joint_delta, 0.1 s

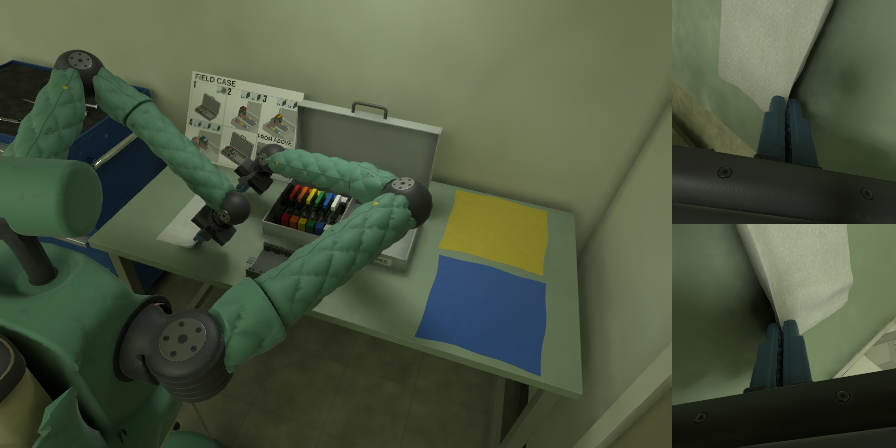R joints 99 33 -109 103 -64 39 55, 764 61 881, 0 65 -76, 0 76 65, 2. L joints 114 15 -121 125 104 -97 101, 524 61 881, 0 64 -77, 1 -77 -64, 2. Torso joints 563. Base. Camera -252 -603 1835, 70 22 -68, 33 -94 3

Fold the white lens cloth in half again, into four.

R500499500499500500501503 L499501499500498500499498 B500500500
